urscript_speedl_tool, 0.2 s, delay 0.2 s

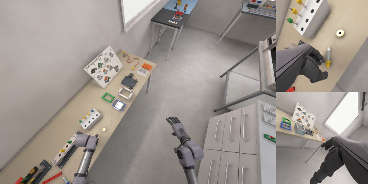R 255 760 100, -9 94 33, -25 -34 91, 96, tips 15 -12 123, 26 105 124, 5 106 125, -16 106 122, -40 102 103. L -380 902 -28, 19 82 -53, 60 -53 -60, 29, tips 15 -25 124, 22 -69 125, 5 -69 125, -11 -40 66, -27 -38 59. Base. Head 0 62. Camera 968, 0 88 47, 100 0 0

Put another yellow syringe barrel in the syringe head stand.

speedl(in_tool([0.000, 0.000, 0.000, 0.00, 0.00, 0.00]), a=5) # right
rq_move(0) # right
set_thumb([0.000, 0.000, 0.000]) # right
set_index([0.000, 0.000, 0.000]) # right
set_middle([0.000, 0.000, 0.000]) # right
set_ring([0.000, 0.000, 0.000]) # right
set_little([0.000, 0.000, 0.000]) # right
speedl(in_tool([-0.005, 0.005, 0.000, 0.21, 0.34, -0.60]), a=5) # left
rq_move(177) # left
set_thumb([0.000, 0.000, 0.000]) # left
set_index([0.000, 0.000, 0.000]) # left
set_middle([0.000, 0.000, 0.000]) # left
set_ring([0.000, 0.000, 0.000]) # left
set_little([0.000, 0.000, 0.000]) # left
set_base([0.000, 0.000, 0.00])
set_head([0.00, 0.00])
